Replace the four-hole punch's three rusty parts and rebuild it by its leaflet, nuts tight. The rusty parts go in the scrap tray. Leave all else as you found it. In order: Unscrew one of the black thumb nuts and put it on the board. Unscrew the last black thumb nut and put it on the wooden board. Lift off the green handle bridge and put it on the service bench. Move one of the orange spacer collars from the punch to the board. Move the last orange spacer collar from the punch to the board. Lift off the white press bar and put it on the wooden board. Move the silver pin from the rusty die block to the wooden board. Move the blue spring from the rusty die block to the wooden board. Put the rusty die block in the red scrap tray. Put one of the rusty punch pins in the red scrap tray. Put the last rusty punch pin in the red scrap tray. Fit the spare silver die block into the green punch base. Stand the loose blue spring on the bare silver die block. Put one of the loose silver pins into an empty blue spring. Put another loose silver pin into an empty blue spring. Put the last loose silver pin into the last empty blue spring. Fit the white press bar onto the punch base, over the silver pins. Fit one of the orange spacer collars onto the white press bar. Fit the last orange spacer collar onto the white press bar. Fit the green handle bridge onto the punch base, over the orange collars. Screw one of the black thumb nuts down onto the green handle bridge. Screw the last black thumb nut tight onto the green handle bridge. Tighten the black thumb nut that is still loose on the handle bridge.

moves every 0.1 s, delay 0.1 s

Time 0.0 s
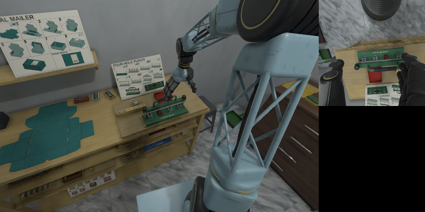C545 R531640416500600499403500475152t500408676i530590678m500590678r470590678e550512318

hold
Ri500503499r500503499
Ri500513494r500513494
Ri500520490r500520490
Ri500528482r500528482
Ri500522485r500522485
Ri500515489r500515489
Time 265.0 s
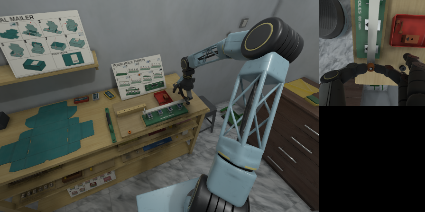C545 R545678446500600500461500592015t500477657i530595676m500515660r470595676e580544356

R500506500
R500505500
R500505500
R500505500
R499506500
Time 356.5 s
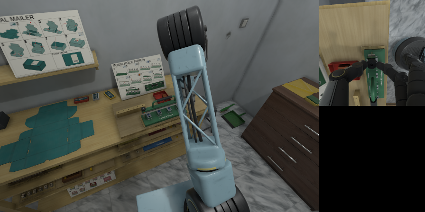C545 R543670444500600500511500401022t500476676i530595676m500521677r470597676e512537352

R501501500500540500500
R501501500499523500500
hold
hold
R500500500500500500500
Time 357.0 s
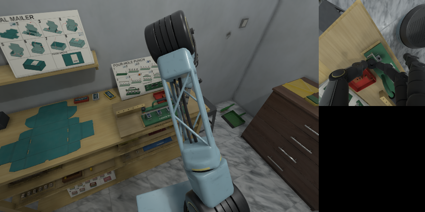C545 R543670444500600500473500404022t500476675i530595676m500521677r470597676e506539353

hold
hold
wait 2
Rt500505498m500493498
R501501500500499500500t500501500m500499500e495503501
R501502499t500499500m500501500e493504501
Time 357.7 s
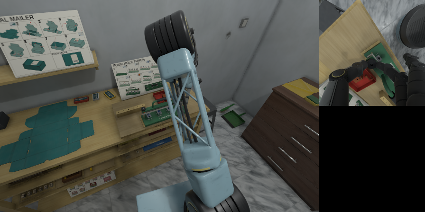C545 R543670444500600500473500404023t500476675i530595676m500522678r470597676e506540353

Rt500499500e496502501
R501501499t500499500m500501500
Rt500499500
Rt500497500m500503500
R500500500t500496500
hold
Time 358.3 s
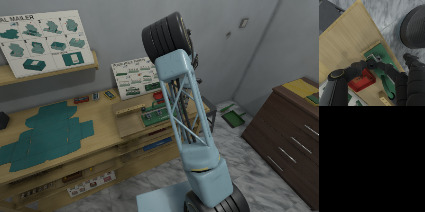C545 R543670444500600500474500404030t500472676i530595676m500525678r470597676e505540353

Rt500499500i500508496r500508496
R500500500500498500500i500517491m500501500r500516490
R500500500500495500500i500523486r500516490e497502500
R500500500500485499500i500519487m500501500r500515490
R500500500500469499500i500512491r500514490
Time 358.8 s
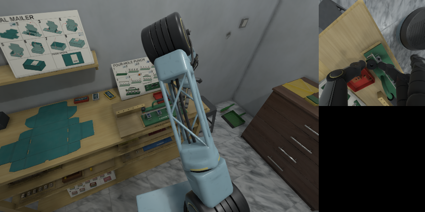C545 R543670444500600500485500401033t500471676i530616665m500527678r470613666e504540353

R501499500500457500500i500508493r500510492
R501499500500454500500r500506494
R499500500500454500500i500503497r500503497
R499499500500454500500
R501499500500455500500
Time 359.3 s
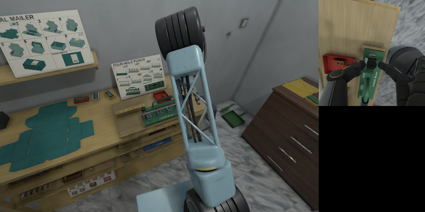C545 R543670444501600500565500424033t500471676i530624658m500527678r470624657e515536352

R500500500500455500500
R499500500500454501500
R500499500500454501500
R501499500500455500500
R499500500500455500500
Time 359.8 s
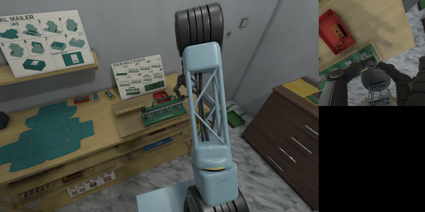C545 R543670444500600500600500501033t500471676i530624657m500527678r470624657e526533352

R499500500500454500500
R501500500500454500500
R500499499500455500500
R500500499500455501500
R500500500500455501500
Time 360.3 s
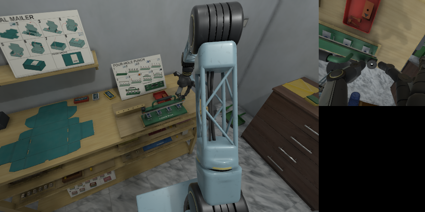C545 R543670444500600500562500578033t500471676i530624657m500527678r470624657e536532351

R501500500500455500500
R500499500500454500500
R500499500500454500500
R500500500500455500500
R500500500500455500500
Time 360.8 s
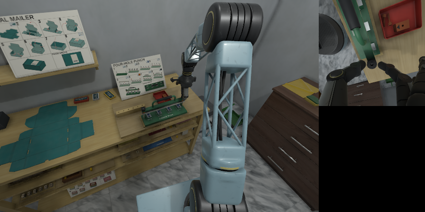C545 R543670444500600500479500598033t500471676i530624657m500527678r470624657e546532351

R500500500500454500500
R500500500500454500500
R500500500500455500500
R500500499500455500500
R500500500500459500500e522504500
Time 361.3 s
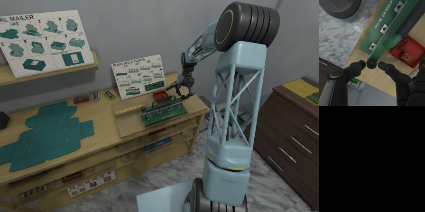C545 R543670444500600500411500546033t500471676i530624657m500527678r470624657e556533351

R500500500500476500500
hold
hold
R500500500500500500500
hold
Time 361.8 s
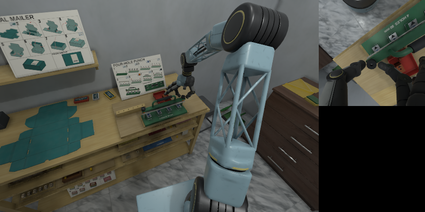C545 R543670444500600500403500526033t500471676i530624657m500527678r470624657e560534351

hold
Rt500502500m500498500
Rt500505500m500495500
R500499500
Rt500505500m500495500
Rt500505500m500499500
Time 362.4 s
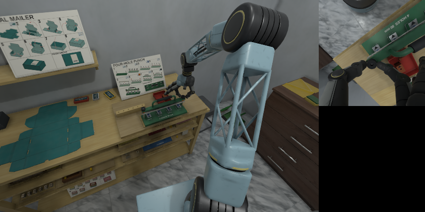C545 R543670444500600500403500526025t500475676i530624657m500524678r470624657e560534351

Rt500502499m500496499
Rt500505498i500496504m500491497r500495504
R500500500t500508497i500493506m500485495r500493506
R500500500500501500500t500509497r500492506
R500500500500503500500t500510497i500492506m500485495r500492506
R500500500500509500500i500492506r500492506
R500500500500525501500i500492506r500492505
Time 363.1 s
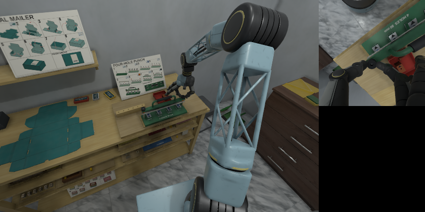C545 R543670444500600500404500530022t500476676i530616664m500522678r470615664e559534351

R500500500500540501500i500492505r500492505
R500500500500546500500i500492505r500492505
R500500500500546500500i500492505r500492505
R500500500500546500500i500492505r500492504
R501500500500546500500i500494503r500491504
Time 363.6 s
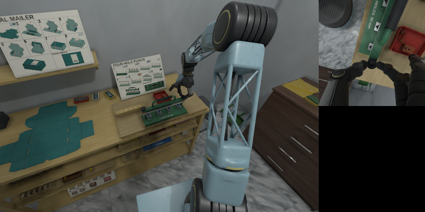C545 R543670444500600500452500588022t500476676i530604672m500522678r470603672e549532351

R501500500500546500500i500497501r500493504
R500500499500546500500
R501500500500545500500i500497501
R501500500500545500500
R501501499500546500500t500509497i500495502r500499500
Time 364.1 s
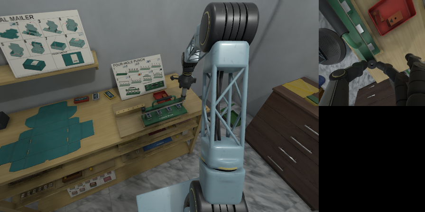C545 R543670444500600500537500593022t500476676i530598675m500522678r470595676e539532351

R501501499500546500500
R501501500500546500500
R501501500500546500500
R500501499500545500500
R500501499499545500500
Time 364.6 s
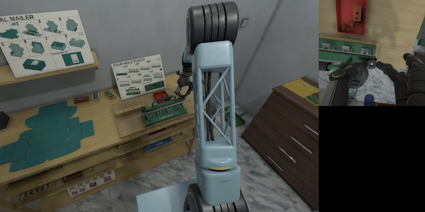C545 R543670444500600500595500530022t500476676i530594676m500522678r470594676e528533351

R501501499499546500500
R500501499500546500500
R500501499500546499500
R501501499500546499500
R500501499500546500500
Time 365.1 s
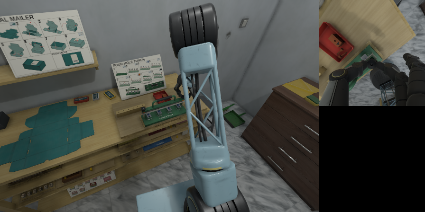C545 R543670444500600500584500445022t500476676i530594676m500521678r470594676e517535352

R501501499500545500500e483506502
R501501500499545500500
R500501500499546500500
R500502500500546500500
R501501499500545500500
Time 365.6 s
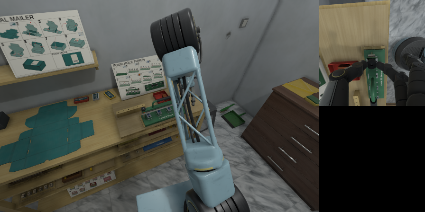C545 R543670444500600500511500401022t500476676i530594676m500521678r470594676e507539353

R501501500499532500500
R501502500499513500500
hold
hold
R500500500500500500500
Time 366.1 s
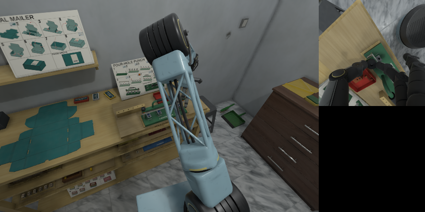C545 R543670444500600500473500404022t500476676i530594676m500521678r470594676e503541354

hold
hold
hold
Rt500507498m500489497
R501501500t500503499m500496499e496502501
R501502499500499499500t500499500m500501500e493504501
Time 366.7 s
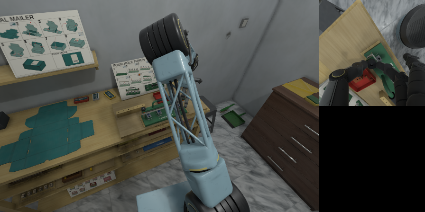C545 R543670444499600500473500404023t500476676i530594676m500522678r470594676e502542354

Re495503501
Rt500499500m500501500
Rt500499500
Rt500497500m500503500
Rt500496500m500504500
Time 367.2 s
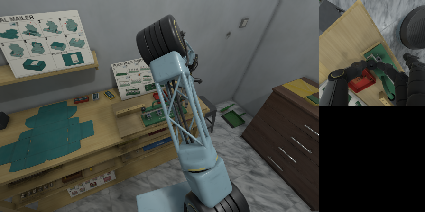C545 R543671444500600500474500403027t500473676i530594676m500524678r470594676e501542354

Rt500496500m500503500
Rt500498500i500507497m500502500r500507497
R500499500500499500500i500518490r500518490
R500499500500497500500i500520489r500520489e498502500
R500500500500492500500i500519488r500518488e497502501
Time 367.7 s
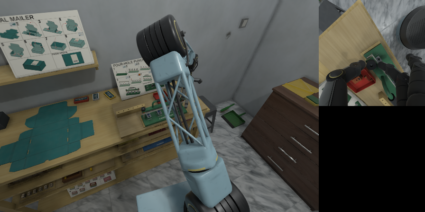C545 R543670444500600500476500403034t500470676i530609669m500527678r470609669e500542354

R499500500500477500500i500514490r500514489
R500500500500462500500i500509492r500510492
R501500500500455500500i500506495
R500500500500454500500i500503497r500503497
R500499500500454500500i500505496
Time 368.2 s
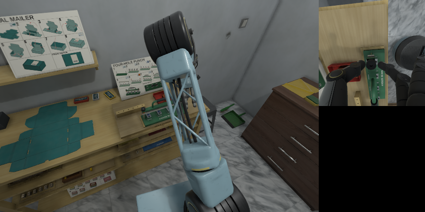C545 R543671444500600500542500409034t500470676i530622660m500527678r470624657e508539353

R500499500500454500500i500503497r500500499
R500499500500454500500r500505496
R500500500500454500500r500505496
R500500500500455501500
R500499500500455501500
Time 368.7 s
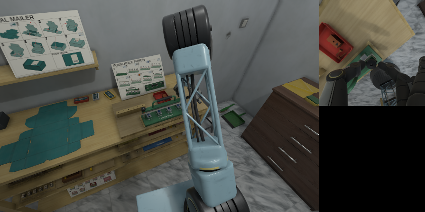C545 R543671444500600500597500475034t500470676i530625657m500527678r470624658e519535352

R500499500500454500500
R500500500500454500500
R500500500500455500500
R500499500500455500500
R500499499500455500500
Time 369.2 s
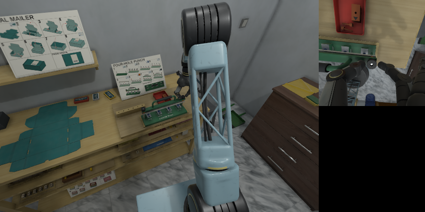C545 R543671444500600500581500559034t500470676i530625657m500527678r470625657e530533352

R500500500500454500500
R500500500500454501500
R500500500500455501500
R501500500500455500500
R500500500500455500500
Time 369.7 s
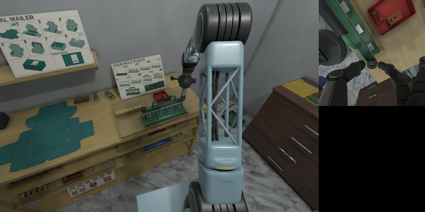C545 R543671444500600500505500600034t500470676i530625657m500527678r470625657e540532352

R500500500500454500500
R500500500500454500500
R500500500500455500500
R500499500500455500500
R501499499500454500500
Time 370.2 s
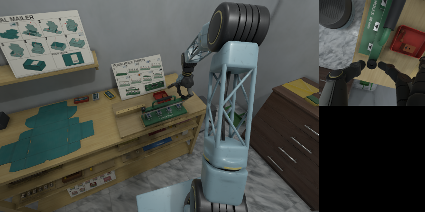C545 R543671444500600500426500568034t500470676i530625657m500527678r470625657e550533351

R501500499500455500500
R500500500500467500500
R500500501500485500500
hold
hold
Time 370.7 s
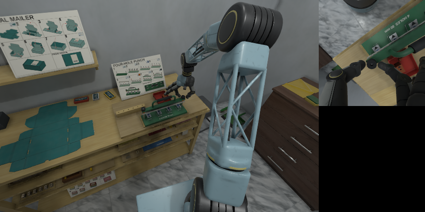C545 R543671444500600500403500525034t500470676i530625657m500527678r470625657e556533352

Rt500502500m500497500
Rt500505500m500494500
hold
Rt500505500m500494500
Rt500505500m500499500
R500500500t500501500m500498499
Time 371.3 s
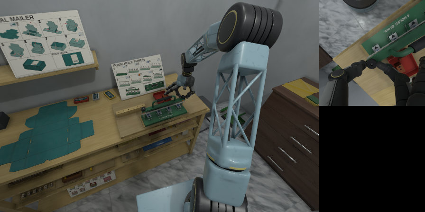C545 R543671444500600500403500526025t500475676i530625657m500523679r470625657e556533352

Rt500504499i500498502m500492497r500499501
Rt500507497i500493506m500486495r500495504
R500500500500501500500t500509496m500483494r500492507
R500500500500503500500i500492506
R500500500500510500500t500509497i500492506r500492506
R500499499500525500500i500492506r500492506
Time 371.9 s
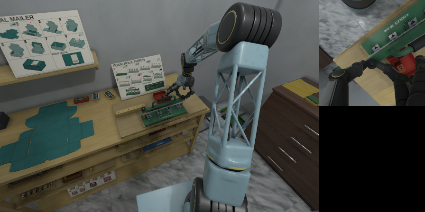C545 R543671444500600500405500533022t500476675i530616664m500522678r470617664e555533352

R500499499500539500500i500492505r500492506
R500500500500545500500i500492505r500492505
R500500500500546500500i500492505
R500500499500546500500i500492505r500497502
R500500499500546500500i500492505r500495502
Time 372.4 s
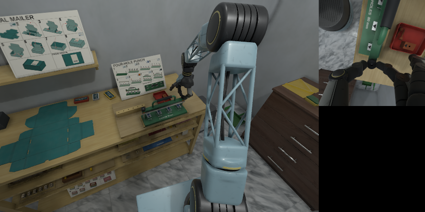C545 R543671444500600500460500591022t500476675i530604672m500522678r470606671e545532352

R500500499500546500500
R500500499500546500500
R500500499500546500500i500498501r500495503
R500500499500546500500i500499500r500493503
R500500499500546500500
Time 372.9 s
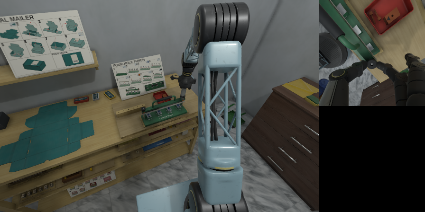C545 R543671444500600500545500589022t500476675i530598675m500522678r470599675e535532352

R500500500500545500500
R500501500500545500500i500498501
R500501499500546500500
R500500499500546500500
R500500500500546500500
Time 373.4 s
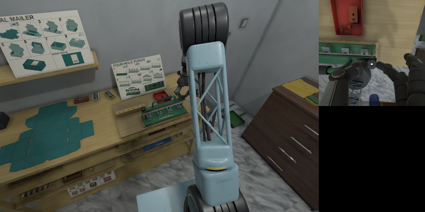C545 R543671444500600500598500522022t500476675i530596676m500521678r470594676e524534352

R500501500500546500500
R500501500500546500500
R500501500500545500500
R500501500500545500500
R500501500500546500500
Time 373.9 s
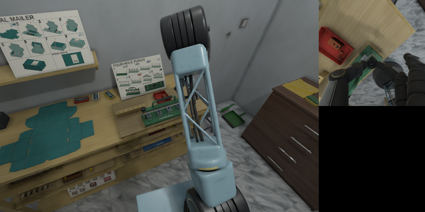C545 R543671444500600500579501438022t500476675i530596676m500521678r470594676e514537353

R500501500499546500500
R500501500499546500500
R500501500500546500500
R501501500500546499500
R501501500500545500500
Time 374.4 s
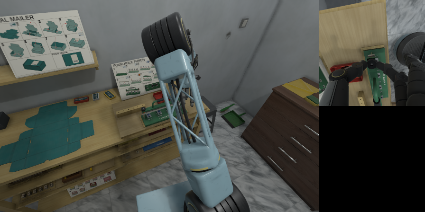C545 R543671444500600500502500400022t500476676i530596676m500521678r470594676e502542354

R501501500500531500500
R501501500500513500500
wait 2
Rt500506498i500499500m500490497
Rt500501500i500499500m500498500
Rt500499500i500501500m500501500
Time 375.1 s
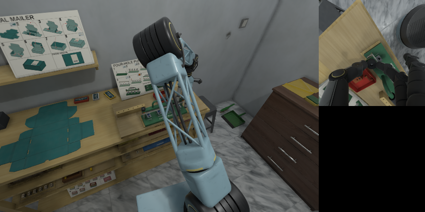C545 R543671444500600501473500404025t500475676i530596676m500523678r470594676e498544354

Ri500501500
Rt500499500
Rt500499500m500501500
Rt500496500m500503500
Rt500495500m500504500
Rt500496500i500502499r500502499
Rt500499500i500515492r500515492
R500500499500499500500i500517490r500520489
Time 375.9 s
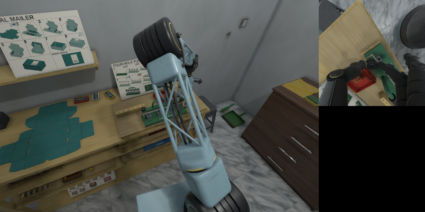C545 R543671444500600500474500404034t500470676i530597676m500527678r470595676e498544354

R500500500500496500500i500516490r500518490
R500499500500489500500i500511492r500514490
R500499500500474500500i500511491r500512491
R500500500500460500500i500510492
R500499500500454500500i500507494r500506495
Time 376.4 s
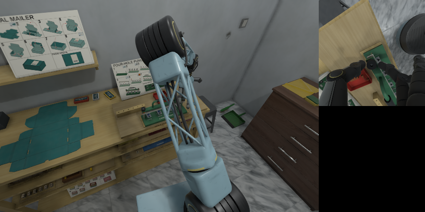C545 R543671444500600500502500400034t500470676i530619662m500527678r470621660e503541354

R500500500500454500500
R500499500500454500500i500501499
R500499500500454500500i500502498r500503497
R499500500501455500500
R499500500501455500500i500503497
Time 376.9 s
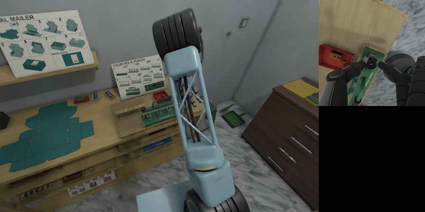C545 R543671444500600500579500439034t500470676i530622659m500527678r470622660e514536353

R500499500500454500500
R501499500500454500500
R500500500500455500500
R500500499500455500500
R500499500500454500500
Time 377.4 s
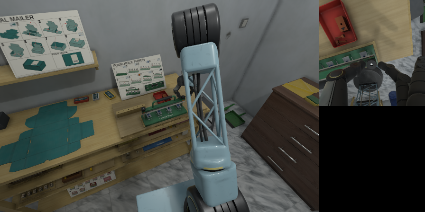C545 R543671444500600500597500522034t500470676i530622659m500527678r470622659e525534352

R500499500500454500500
R500500500500455500500
R500500500500455500500
R500500500500455500500
R500500500500454500500i500504496
